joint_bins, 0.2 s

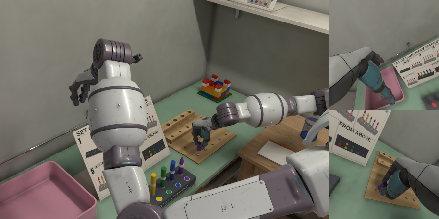R joints 49 46 -62 109 17 -77 74, 648 -199 81, 0 -1 -100, 97 -26 0, 6, tips 21 38 153, 24 74 154, 9 54 83. L joints 67 44 -28 103 47 -96 29, 752 316 465, 0 0 -100, -100 0 0, 119, tips 22 14 152, 30 -130 154, 6 -130 154. Torso joints 541. Base. Camera 22 889 1050, 52 -67 -54, -77 -64 6

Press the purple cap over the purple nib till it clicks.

129 127 129 131 129 123 128 0 128 128 128 128 128 128 128 128 127 128 128 128 128 128 128 128 255 128 128 128 128 128 128 128 128 128 128 128 128 128
